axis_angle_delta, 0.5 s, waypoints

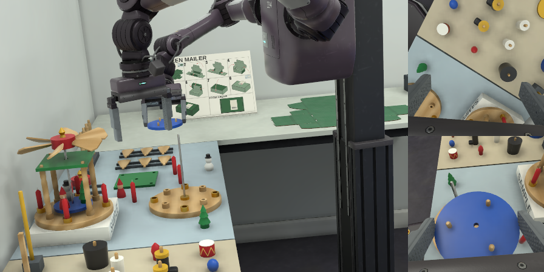R 422 -169 232, 11 78 -62, 99 -14 0, 102. L 505 269 321, 0 0 -100, 93 36 0, 110. Base. Camera 557 1578 649, -13 -96 -26, -98 16 -9

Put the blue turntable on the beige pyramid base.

right position: -0.9 2.8 -0.1; rotation: 0.18 -0.63 0.76 0.7; gripper: 9.1
left position: 0.0 0.0 0.0
